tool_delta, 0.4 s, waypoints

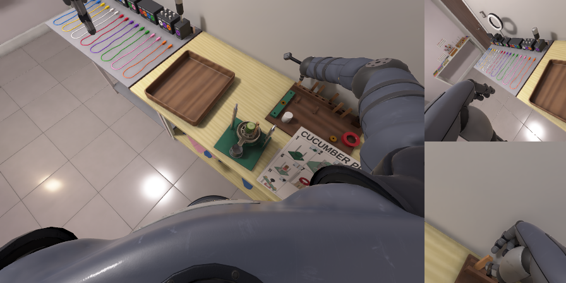R 449 659 643, 14 98 16, 63 -21 75, 7, tips 15 31 124, 16 63 125, 7 43 74, -10 41 66, -22 39 60. L -272 229 404, 0 100 1, 46 1 -89, 96, tips 15 12 123, 21 -106 124, 4 -106 125, -13 -107 122, -28 -104 102. Base. Head -12 66. Camera 754, 0 91 41, 100 0 0

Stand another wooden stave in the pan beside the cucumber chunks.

R500498510500500500499t500500500i500500500m500500500r500500500l500500500 L500500500 B500500500
